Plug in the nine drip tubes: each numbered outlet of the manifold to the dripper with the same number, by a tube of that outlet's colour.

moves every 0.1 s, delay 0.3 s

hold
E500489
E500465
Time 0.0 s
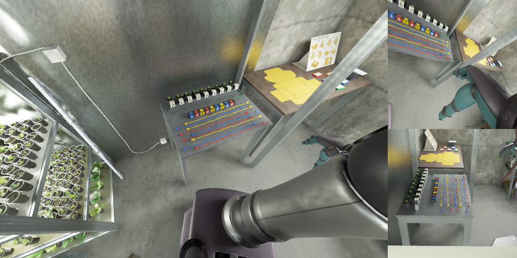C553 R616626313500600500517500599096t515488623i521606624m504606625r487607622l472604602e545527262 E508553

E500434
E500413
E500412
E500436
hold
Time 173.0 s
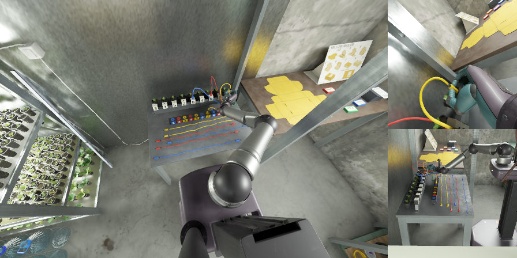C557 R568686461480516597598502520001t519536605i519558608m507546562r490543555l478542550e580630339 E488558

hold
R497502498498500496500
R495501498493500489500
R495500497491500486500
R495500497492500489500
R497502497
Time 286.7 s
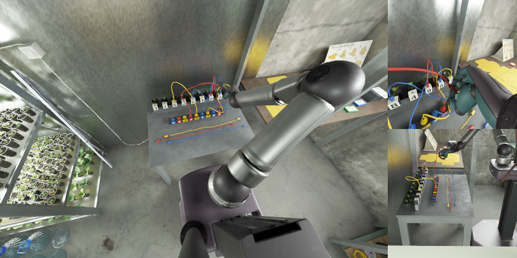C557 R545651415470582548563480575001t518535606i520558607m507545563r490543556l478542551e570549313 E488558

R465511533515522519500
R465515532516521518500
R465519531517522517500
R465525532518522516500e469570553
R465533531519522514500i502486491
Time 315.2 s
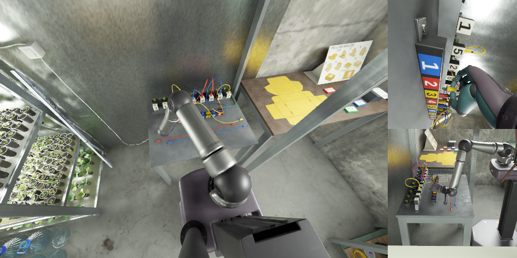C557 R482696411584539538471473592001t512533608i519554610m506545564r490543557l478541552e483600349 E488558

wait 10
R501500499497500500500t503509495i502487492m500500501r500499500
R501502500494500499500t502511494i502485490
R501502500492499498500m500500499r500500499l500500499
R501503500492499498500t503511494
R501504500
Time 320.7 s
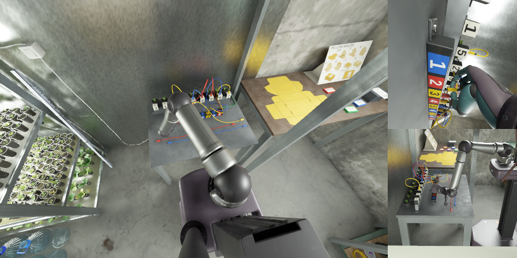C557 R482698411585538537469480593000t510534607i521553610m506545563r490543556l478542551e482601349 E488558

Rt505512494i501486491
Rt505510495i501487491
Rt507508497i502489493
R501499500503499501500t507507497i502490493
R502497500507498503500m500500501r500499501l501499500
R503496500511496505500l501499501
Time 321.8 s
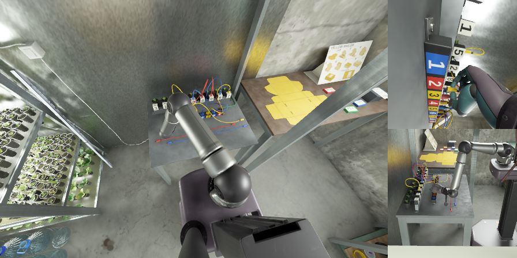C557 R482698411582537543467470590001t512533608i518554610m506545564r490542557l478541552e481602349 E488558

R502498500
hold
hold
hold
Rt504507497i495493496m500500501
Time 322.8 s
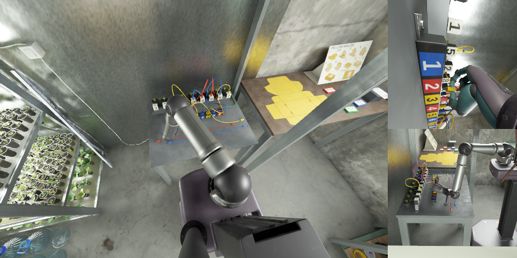C557 R483696412578534553464455582001t513534608i521554611m506545564r490542557l478541552e480605348 E488558

hold
hold
hold
hold
hold
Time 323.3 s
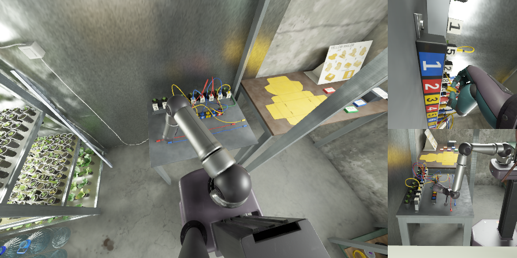C557 R483696412578534553464455582001t513533608i518554611m506545565r490542557l478541552e480605348 E488558

hold
hold
hold
hold
hold
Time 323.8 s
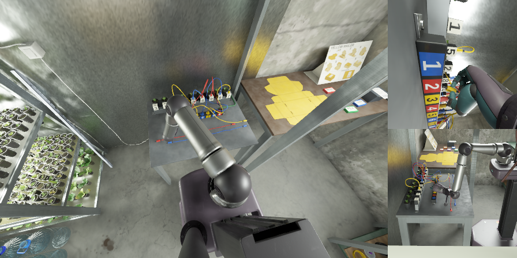C557 R483696412578534553464455582001t513533608i518554611m506545565r490542557l478541552e480605348 E488558

R503500496
R504501493t502510495i503486490
R505502492t502512494i504484489m500500499
R504503493l500500499
R503504495t502512494i503484489
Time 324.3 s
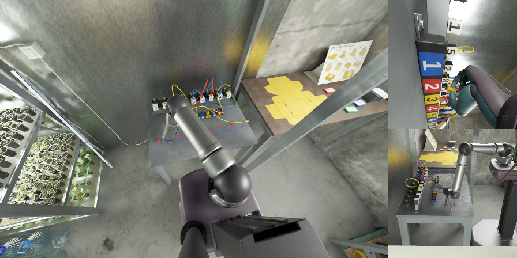C557 R483696412578534553464455582001t513533608i518554611m506545565r490542557l478541552e480605348 E488558

R502505497m500500499r499501499
R502505498
R501505499
R500504499496499498500
R498504499492498496500t504513493i503483488l500501500
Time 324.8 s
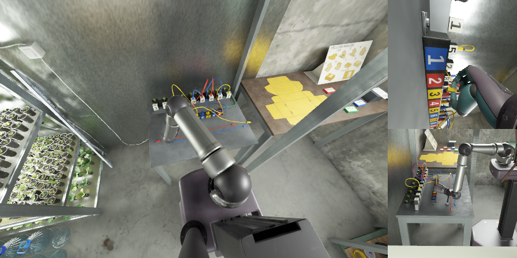C557 R484697410578534553464455582001t511534607i519554610m506545564r490542557l478541551e479606348 E488558

R497503500488497494500t504515492i503482486
R496503500486496493500t505516492i504480485
R496503500485496493500t506517491i505478483
R496502500486496493500t507518490i504478482
R497499501486496493500t509517491i504480483
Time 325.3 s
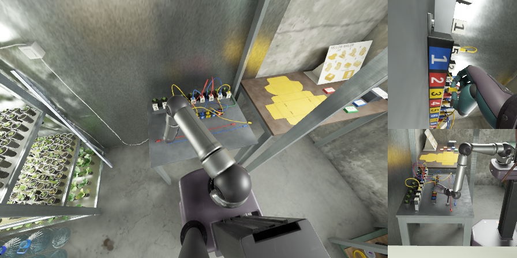C557 R483699410578535552462461584000t509535606i519554610m506545563r489543556l478542551e480605348 E488558

R497499501487497493500t510512496i503486489m500501499r500500499
R498501500490498495500t517508498i501496495l500500499
R499503500
R500504499l501500500
R501502499t512510496i503487491m500499501
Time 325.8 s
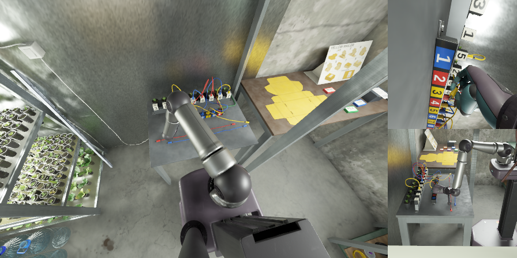C557 R482700410579537549455480587000t501537604i520546607m506545563r489543556l478542551e481599348 E488558

R501502499t511512494i503484489
Rt512514493i504483487
Rt512516492i504482486
Rt512517491i504481485
Rt512519489i504479483
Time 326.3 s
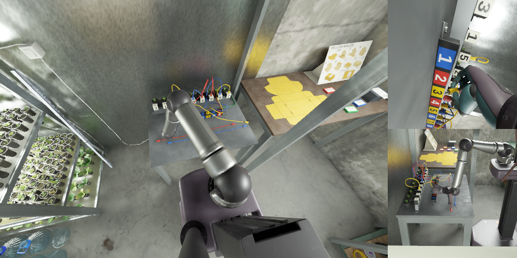C557 R481700411579538548454487588000t506536606i519553610m506545563r490543555l478542550e482598349 E488558

Rt513520489i505479483
R501500498t513520489
R501496499t513518491i504481485
R501493500t512514494i503485488m500501499
R501490501t511510496i502488491
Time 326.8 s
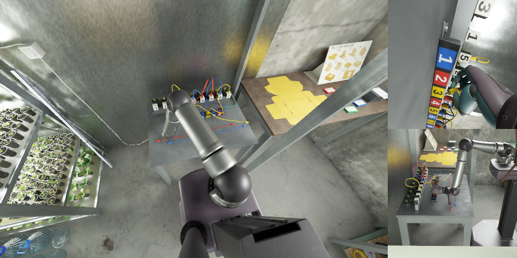C557 R481700411579538547454487588000t505536606i519551609m506545563r490543555l478542550e482598349 E488558

R501492501
R501494500
hold
hold
hold
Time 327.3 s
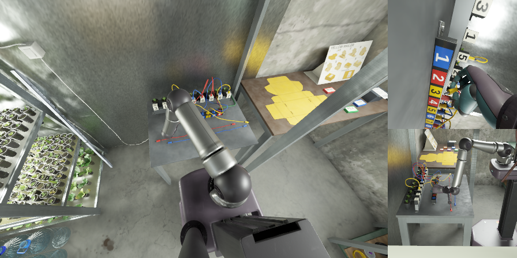C557 R481699410579538548454487588000t506535606i520552610m506546562r490543555l478542550e482596348 E488558

hold
hold
Rt507511495i502486490
hold
hold
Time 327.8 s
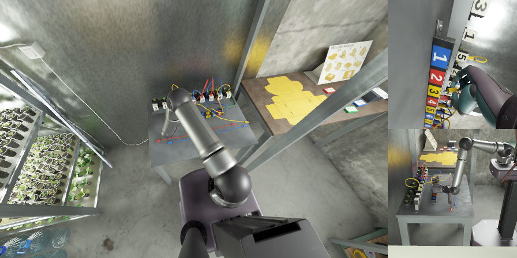C557 R481698410579538548454487588000t508535607i520552610m506546562r490543555l478542550e482596348 E488558

R501493499t507510496i502487491
R500486499t507509496i502488491
R497476496499500502500
R493468492498500504500i502489492e510468496
R486466486493500511500t507508496
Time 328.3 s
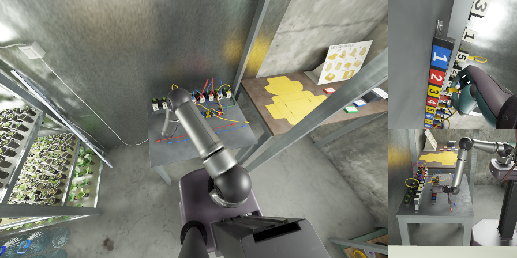C557 R481698410579538548454487588000t508534607i519553610m506546562r490543555l478542550e482596348 E488558

R481470480489501518500
R478477477485502523500
R477484476484502526500
R477489476484503527500m500499501
R478493477484503528500
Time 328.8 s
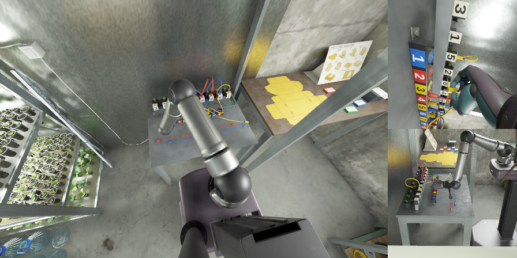C557 R477687407575548545455488588001t510534607i518554610m506546562r490543555l478542550e487582346 E488558

R479495477484503528500
R479498477485503528500
R480501477485503528500t505510496i503487491
R480504478486504529500t505509496e533495506
R482508479486504529500i503488492e534501510
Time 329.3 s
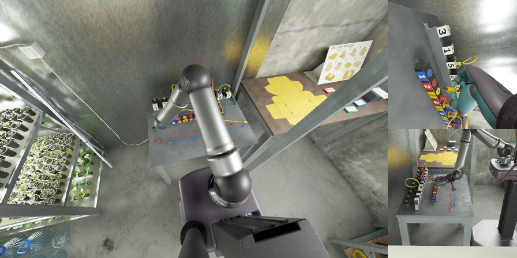C557 R467684397552580529462491592000t510534607i518554610m506545563r490543555l478542550e498569345 E488558

R483511480487504529500e534508513
R485516481487504529500e535517517
R486521483488504530500
R489526485488505530500
R492529487489505530500t505510495i503486491
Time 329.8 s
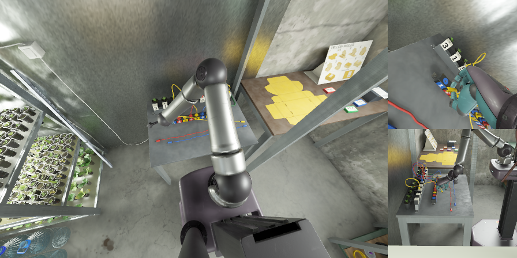C557 R457687388517598511470495595001t510534607i518554610m506545563r490543555l478542550e511566347 E488558

R494533489490505528500t504511495i503485490
R495537490492504525500t504513494i503484489e555575522
R495537493494503518500t504514493i503484488e541570516
R497534495497502511500i503483488
R498527497i502485489
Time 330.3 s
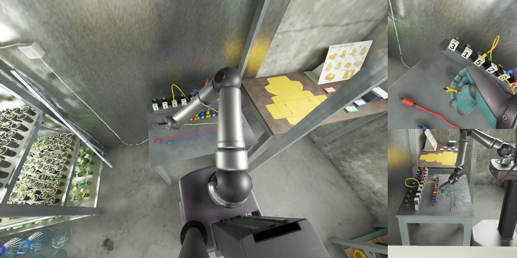C557 R450698382477597496477499597000t510534607i519553610m506545563r490543555l478542550e529581356 E488558

R499521498t507510496i502488491
R500516499t508508497i502489493
R500512499
hold
R501504499i503488492
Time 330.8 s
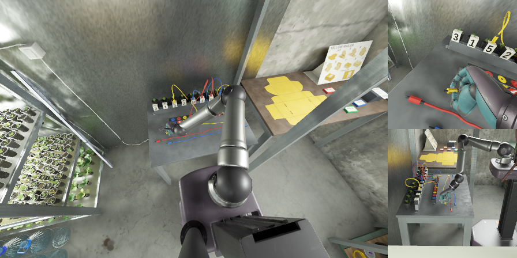C557 R448711380462592492480500598000t508534607i519553610m506545563r490543555l478542550e539603360 E488558

Rt506510495i503487491
Rt505511495i503486490
Rt505512495i503485490
Rt505513494i504484489
R500499500t505514494i503484489
